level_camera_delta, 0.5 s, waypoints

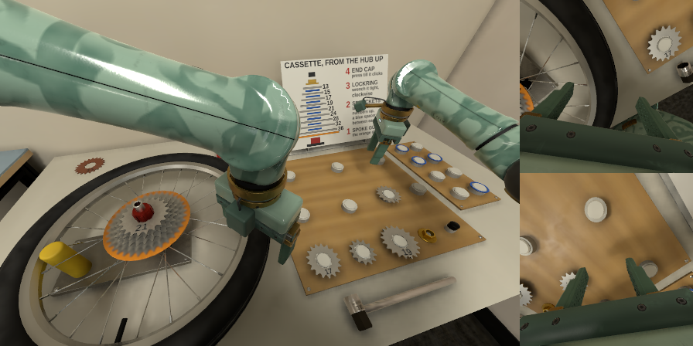R 347 357 470, -1 100 0, 27 0 96, 60. L -6 300 164, -2 100 0, 81 2 -58, 98. Base. Head -14 43. Camera 443, 0 68 73, 100 0 0

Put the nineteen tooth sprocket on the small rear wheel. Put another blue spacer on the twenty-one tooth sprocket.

R499500500501501500500 L555519485501500499500 B500500500 E502500
